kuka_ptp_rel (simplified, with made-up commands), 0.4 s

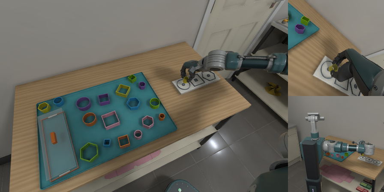R joints 93 93 -108 113 51 -53 60, 462 -446 901, 0 -1 -100, 91 -40 0, 20, tips 16 27 124, 24 61 125, 7 63 125, -10 43 56, -22 42 51. Torso joints 683. Base. Camera 289 151 1493, 36 -47 -80, -77 -64 3

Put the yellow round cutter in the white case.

PTP_REL {A1 -1.45, A2 -0.72, A3 -1.01, A4 -1.31, A5 -1.42, A6 1.62, A7 2.38}
GRIP(4.9)
